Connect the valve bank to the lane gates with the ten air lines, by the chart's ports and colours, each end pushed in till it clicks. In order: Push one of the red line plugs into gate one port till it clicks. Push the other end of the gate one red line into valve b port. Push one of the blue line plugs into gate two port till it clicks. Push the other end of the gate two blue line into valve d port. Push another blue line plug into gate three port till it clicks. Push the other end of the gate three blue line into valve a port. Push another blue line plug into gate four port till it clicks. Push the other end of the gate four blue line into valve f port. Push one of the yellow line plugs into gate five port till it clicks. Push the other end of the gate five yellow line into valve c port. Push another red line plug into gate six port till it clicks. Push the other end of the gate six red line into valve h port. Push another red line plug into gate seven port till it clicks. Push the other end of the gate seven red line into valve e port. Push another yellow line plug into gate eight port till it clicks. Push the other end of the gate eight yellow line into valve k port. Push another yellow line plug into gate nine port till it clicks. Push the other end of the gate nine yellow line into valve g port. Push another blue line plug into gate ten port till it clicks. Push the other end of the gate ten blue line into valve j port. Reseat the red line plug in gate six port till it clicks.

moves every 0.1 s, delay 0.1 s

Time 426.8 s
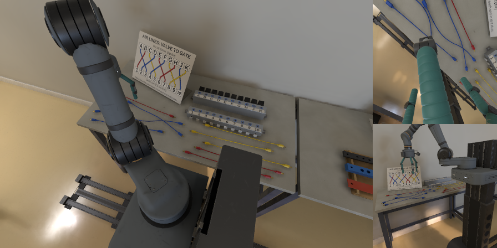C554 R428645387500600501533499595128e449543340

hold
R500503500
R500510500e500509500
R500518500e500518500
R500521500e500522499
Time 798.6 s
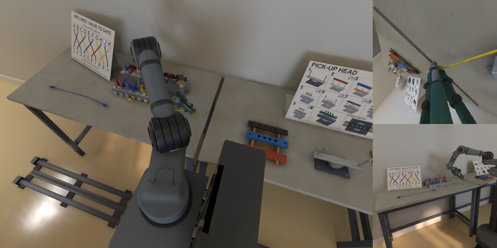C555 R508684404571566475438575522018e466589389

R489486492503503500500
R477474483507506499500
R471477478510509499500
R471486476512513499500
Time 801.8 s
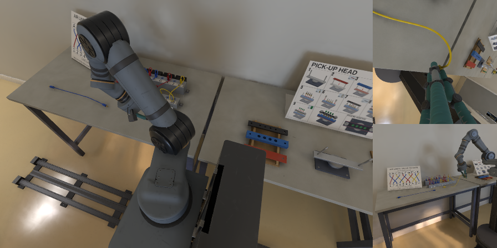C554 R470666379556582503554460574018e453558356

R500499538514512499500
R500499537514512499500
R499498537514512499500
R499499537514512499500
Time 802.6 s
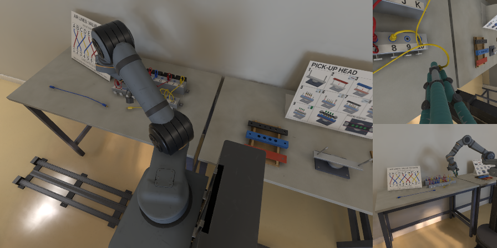C554 R470665412562577512573437528018e451571371

R499511544508506499500
R499518539504502500500
R500521526
R500520512
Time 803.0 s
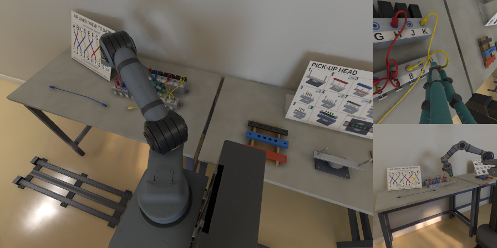C555 R471671430564576513574435514018e448583380

R500512504
R499503501501499500500
hold
R500500499
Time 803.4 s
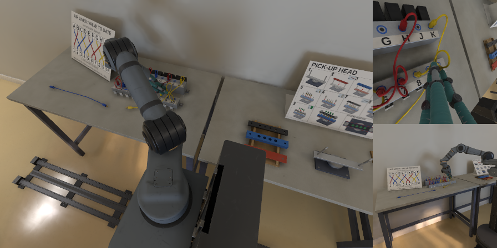C554 R470675432564575515574434515018e448585380

hold
hold
hold
hold
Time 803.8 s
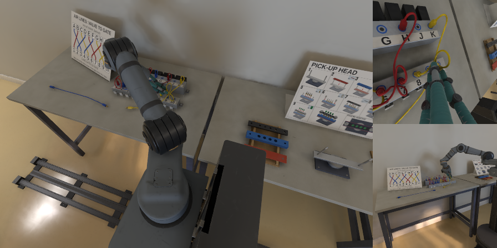C554 R470675432564575515574434515018e448585380

hold
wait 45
R498505502
R496509504499500500500
R497511503
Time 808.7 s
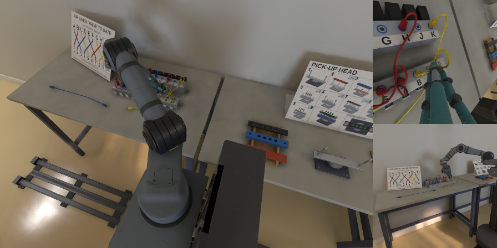C554 R470676432564575514574434515018e447588382

R499511501
R505507497
R510503493
R512501492500500500500
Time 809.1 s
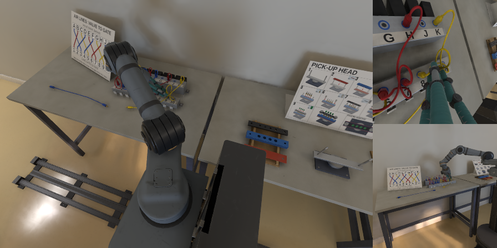C554 R471680432564575514574434515018e448588381

R511499492e510495497
R507499495
R503498499
R497494502
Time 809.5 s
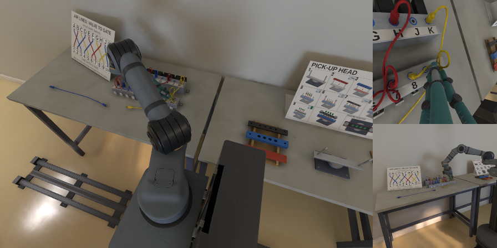C554 R474680429564575514574434515018e450587381

R492490505
R490490506
R491492506
R494496504
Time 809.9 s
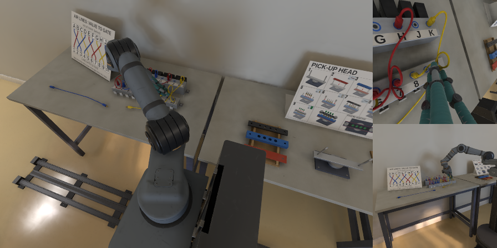C554 R471676431564575514574434515018e449586381

hold
hold
R500500500
hold
hold
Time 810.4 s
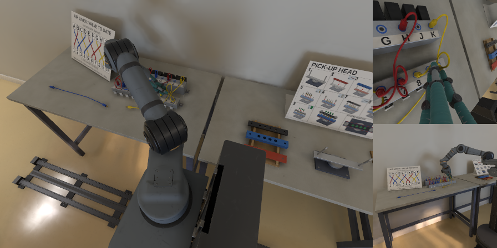C554 R470676432564575514574434515018e448587381

R499507500500500499500
R499512500499501498500
R499511501
R500508501
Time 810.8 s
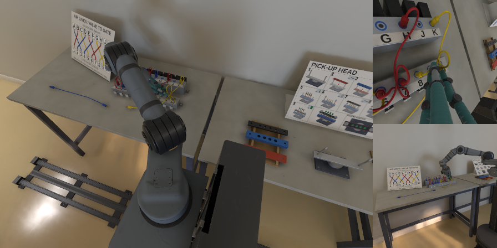C555 R470679432566574513573433515018e447591382

R501506500
R501506500
R500507500
R499507499
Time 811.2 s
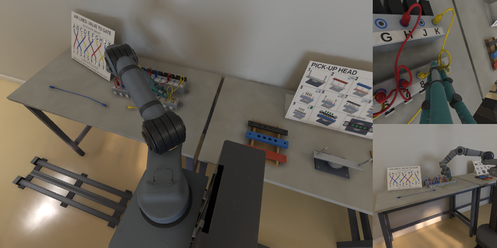C554 R470682432566574513573433515018e446593383

R500506499500500500500
hold
R500503500
hold
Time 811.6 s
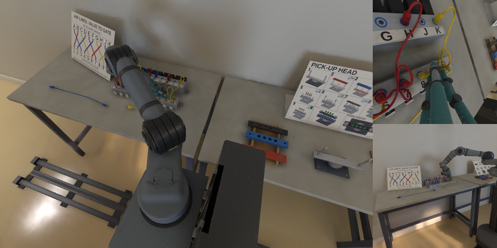C554 R470682432566574514572433514018e446593383

hold
R500501500498500507510
R501500500497500514504
R502498500497500516500
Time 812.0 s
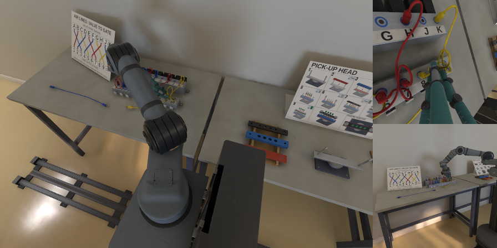C555 R471682432558580512579440516022e451588382

R501498500496500516500
R500498500496500516500
R501498500496501516500
R501498501496501517500
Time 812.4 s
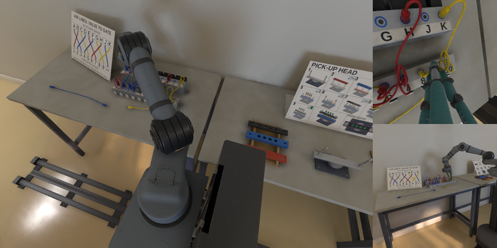C555 R471681432538592507590461518022e463580382

R502499501497500517500
R504499501497500516500
R506499501496501516500
R507500501496501517500
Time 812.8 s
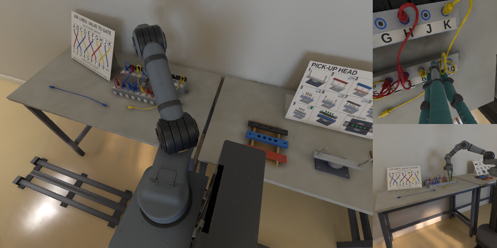C554 R472681432515599502597485519022e475577383

R506501502497500516500
R504500501498500510500
hold
R499500500
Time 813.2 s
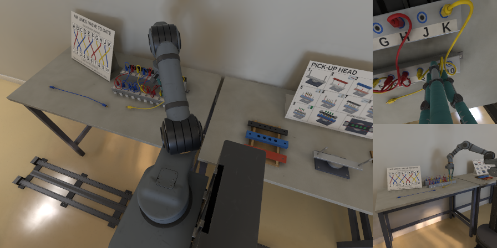C554 R474681433500600499598500519022e483577384

R500501500500500500478
hold
R501500500
hold
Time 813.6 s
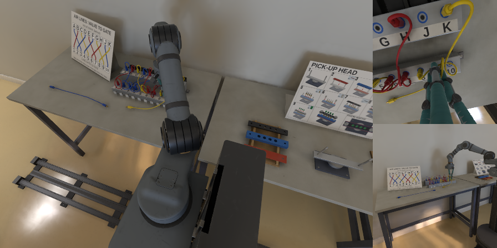C555 R474681433500600499598500519013e484577384

hold
hold
hold
R500503499
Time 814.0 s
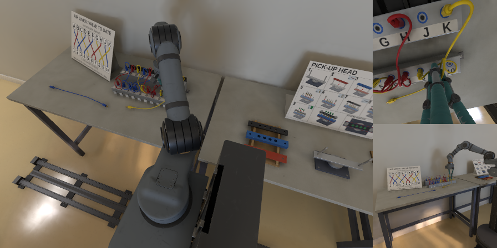C555 R474681433500600499598500519012e484577384

R500507499
R500510500
R500513500
R500514500
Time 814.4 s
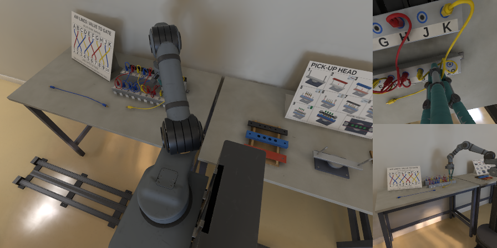C554 R474683434500600500598500519012e483578386

R500512500
R500511500
hold
R500507500
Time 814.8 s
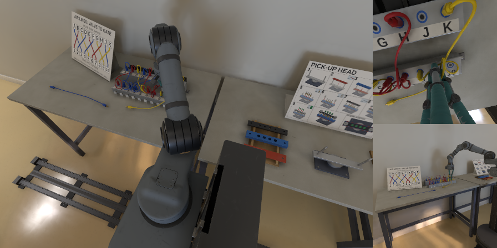C554 R474683434500600500598500519012e483578386

R500502500
R500500500
R500499500
hold
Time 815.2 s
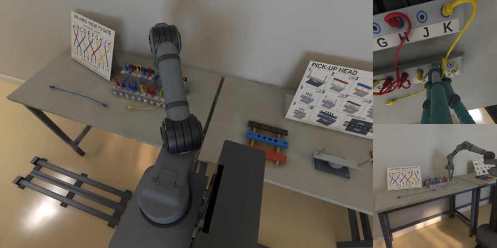C555 R474683433500600500598500519012e483578385

hold
hold
R500499500500500500515
hold
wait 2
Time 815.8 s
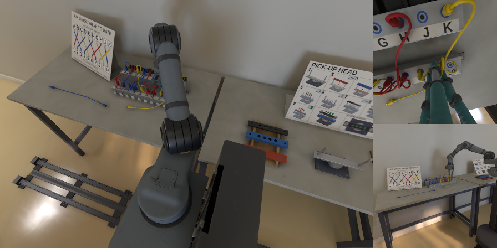C554 R474683433500600500598500519026e484578385

R500500500
hold
R500498500500500500503
R500488500
R500475500
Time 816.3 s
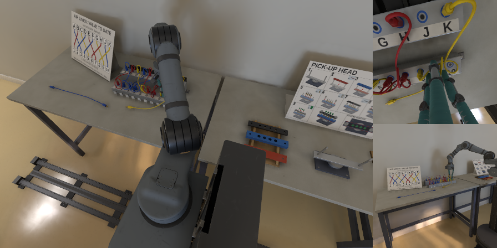C555 R474682433500600499598500519030e484576384

R500465500e503485490
R500460500e503485490
R500461500
R499467500
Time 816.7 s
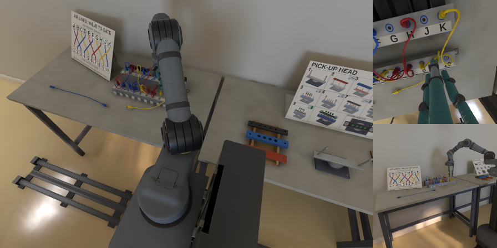C554 R474666433500600500598500519030e485569379

R499481500
R500494500
hold
hold
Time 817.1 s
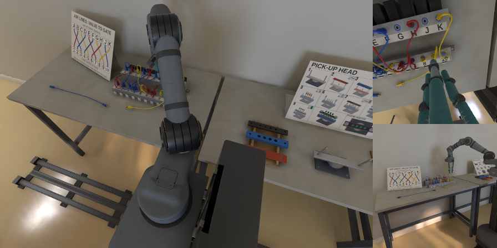C554 R474659433500600500598500519030e485567378

hold
hold
B504500500
B513500500
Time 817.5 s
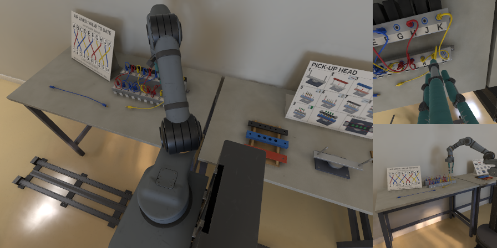C554 R474659433500600500598500519030e484567379

B525500500
B538500500
B549500500
B557500500
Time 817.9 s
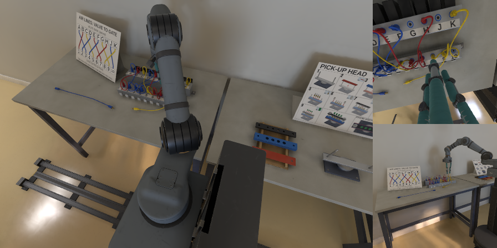C554 R474659433499600500598501519030e484567379

B560500500
B561500500
B559500500
B554500500
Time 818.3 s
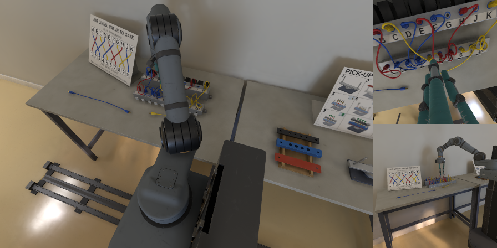C555 R474659433500600499598500519030e485567378

B547500500
B536500500
B523499500
B510500500
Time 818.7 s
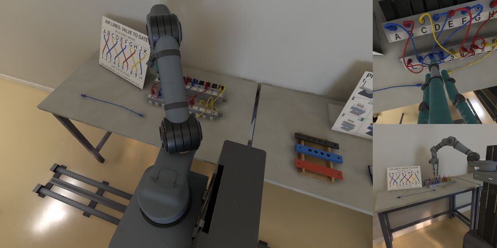C555 R475659433500600499598500519030e486567378

hold
hold
hold
hold
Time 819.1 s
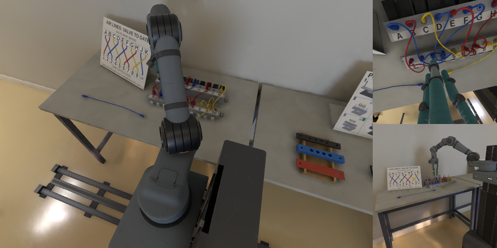C554 R474659433500600500598500519030e484567379

hold
hold
hold
hold
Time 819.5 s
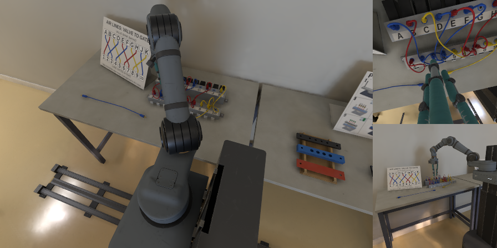C554 R474659433500600500598500519030e484567379

R503500497500502508500
R506501492500504515500
R512501488500505518500
R513502485500505519500
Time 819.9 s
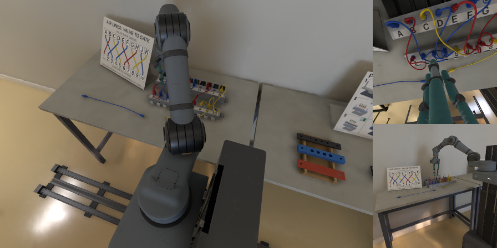C554 R476659430483599500597517515030e494565376

R513504481499505519500e536492490
R513506478499505519500e533493492
R515508477500505519500e533496493
R517509475500505519500e534501496
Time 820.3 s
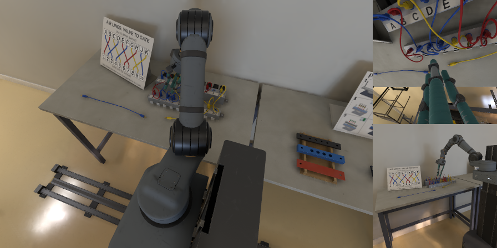C555 R483662420456590502590544508030e509562372

R517510474499505519500e535506499
R516513474499505518500e536512501
R514515475500505518500e537519503
R513516476500504518500e539525504
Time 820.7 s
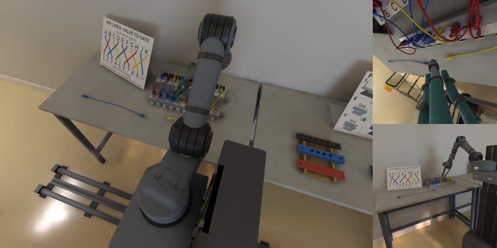C554 R489668409433574506574567501030e525566372

R512518477500504518500e539532505
R511520479499505518500e539540504
R507523482499505517500e536546502
R505525485500504517500e533552500
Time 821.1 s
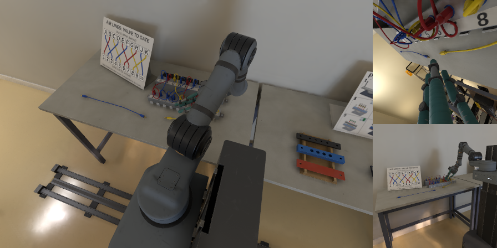C555 R494677399416553511553585496030e542584373

R500527489500503515500e524552500
R497527493499503511500e514549500
R497517497499502506500
R499505499500501501500
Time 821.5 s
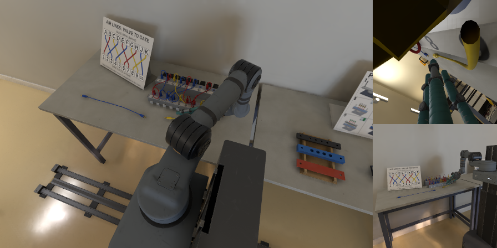C555 R493687396408537514536593494030e549604373

hold
R500500500
hold
hold
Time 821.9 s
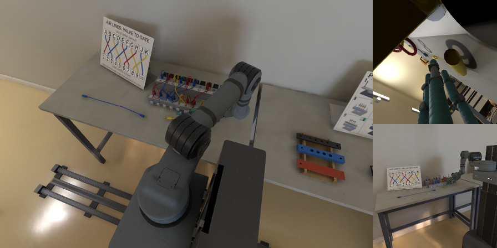C555 R493687396408537515537593494030e549603373

hold
R501500500
hold
hold
hold
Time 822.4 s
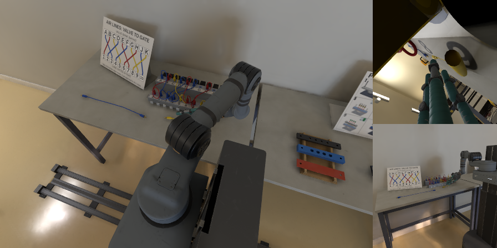C555 R493687396408537515537593494030e549603373

R484503505500498499500
R469506509500497498500
R467510509
R477511506500499499496
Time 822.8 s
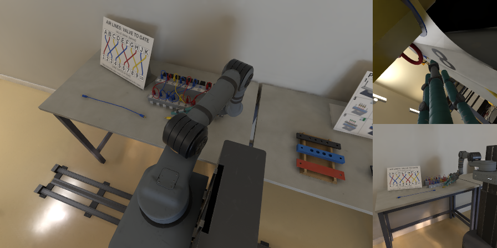C555 R484689399409539512539592495030e542604378

R490510502
R498508501500500500500
R500505501
hold
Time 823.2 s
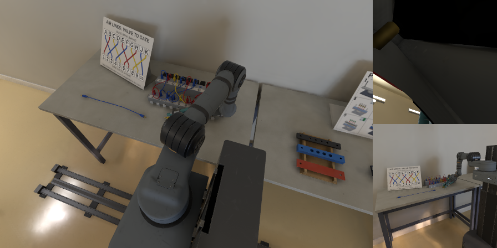C554 R480692400408539511538592495026e539607380

hold
R500502500500500500495
hold
R500503500500500499500
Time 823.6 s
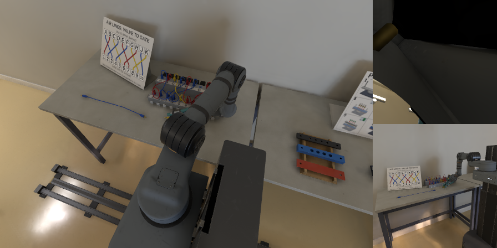C554 R481692400408538512538592495022e539608380

hold
hold
hold
R499502499499500500479
hold
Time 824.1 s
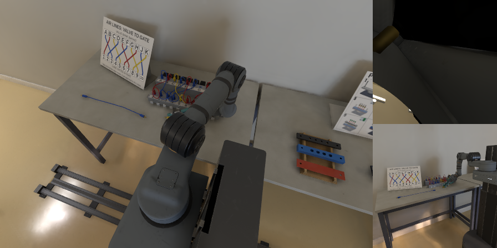C554 R481693400409539512538592495021e539608380

hold
R499501498500499499500
hold
hold
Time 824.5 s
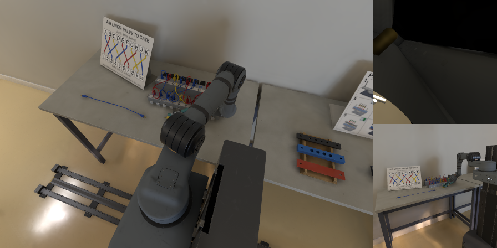C554 R480693400409539512539592495018e539607380

R500501499
hold
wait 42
R500498499
R500492499
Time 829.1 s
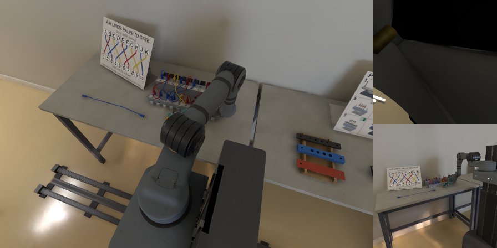C555 R480693400409539511539592495018e539607380

R500484500
R500478500
R500481500
R500491500
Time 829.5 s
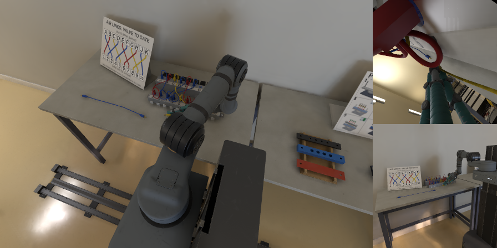C554 R481685400409540512540592495018e539599379

hold
hold
R500500500
hold
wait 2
